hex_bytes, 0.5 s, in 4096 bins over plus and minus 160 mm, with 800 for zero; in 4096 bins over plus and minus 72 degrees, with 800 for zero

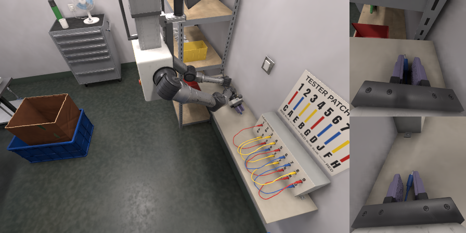R 491 982 858, 47 47 -75, -85 0 -53, 24. L 404 982 1262, -4 47 88, 100 0 5, 19. Base. Camera 1004, -2 77 64, 100 3 0

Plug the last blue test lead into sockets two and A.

8008008007FF7FD804FF2800800800800800800FEB800800800
